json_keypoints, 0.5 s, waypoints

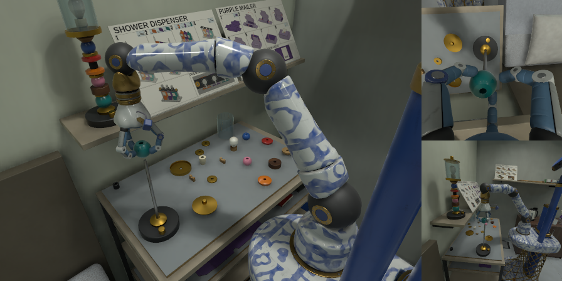R 495 255 321, -5 7 -100, 54 84 3, 44, tips 0 -35 137, 19 11 130, -27 17 134. Base. Camera -98 485 734, 65 -54 -54, -66 -75 -5
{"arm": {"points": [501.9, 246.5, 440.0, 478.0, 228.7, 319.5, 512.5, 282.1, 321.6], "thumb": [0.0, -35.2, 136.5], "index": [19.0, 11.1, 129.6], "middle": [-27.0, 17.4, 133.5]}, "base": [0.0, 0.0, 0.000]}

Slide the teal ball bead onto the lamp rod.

{"arm": {"points": [465.7, 302.5, 234.6, 476.3, 236.1, 132.3, 503.4, 274.9, 121.4], "thumb": [0.0, -27.0, 133.3], "index": [19.2, 10.5, 129.0], "middle": [-21.1, 7.9, 129.4]}, "base": [0.1, 0.0, 0.000]}
